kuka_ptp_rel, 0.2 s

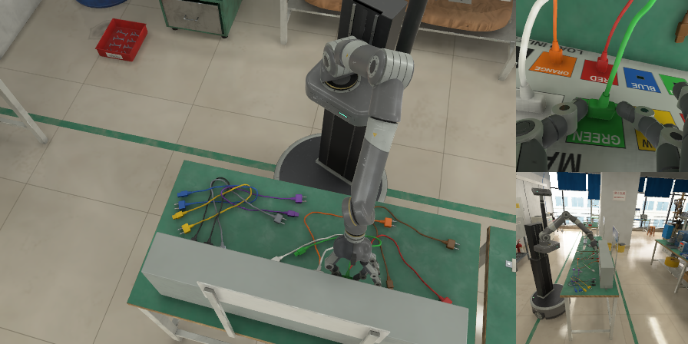R joints -57 44 -26 94 -137 -29 75, 609 429 984, 33 22 -92, -56 83 0, 35, tips 0 -30 175, 30 95 176, 0 28 178, -30 95 176. Torso joints 842. Base. Camera 1091 554 2471, -35 -35 -87, -64 77 -5

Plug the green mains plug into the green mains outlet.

PTP_REL {A1 0.13, A2 -0.92, A3 1.01, A4 1.57, A5 -1.92, A6 1.48, A7 1.28}
GRIP(33.7)
